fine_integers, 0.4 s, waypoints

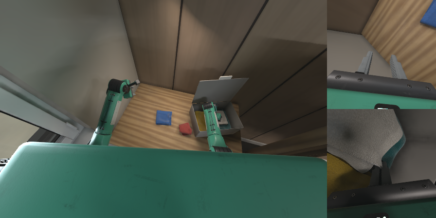R 519 -422 859, -29 -55 -78, -36 -70 62, 3. L 635 250 1106, 57 -8 -82, -80 -24 -54, 42. Base. Head 3 58. Camera 124 3 1703, 53 3 -85, 5 -100 0
51856,-42204,85859,24123,-5882,-2121,259,63529,25010,110598,-21230,17099,-7446,4187,0,0,0,522,10116

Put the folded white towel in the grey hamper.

52394,-40343,86648,24102,-5878,-2142,0,63516,25035,110598,-21232,17098,-7451,4187,3,5,0,495,10111
